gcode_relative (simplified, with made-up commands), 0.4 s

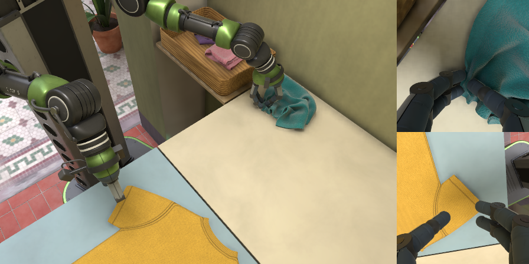R 331 -229 113, 0 0 -100, -90 43 0, 33, tips 0 -26 145, 12 25 147, -12 25 147. L 475 287 18, 2 2 -100, 95 33 3, 3, tips 0 15 146, 12 -5 148, -12 -5 148. Base. Camera 683 -412 776, -33 51 -79, 84 54 0

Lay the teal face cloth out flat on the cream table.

T1 G91 G1 X0.0 Y0.0 Z0.0 A0.0 B0.0 C0.0 S33.6
T2 G91 G1 X3.4 Y-63.5 Z15.2 A-0.3 B0.3 C-0.5 S0.0
T2 M100 (thumb) 0.0 -14.0 -5.5
T2 M100 (index) 0.0 9.3 -5.2
T2 M100 (middle) 0.0 5.5 -4.8
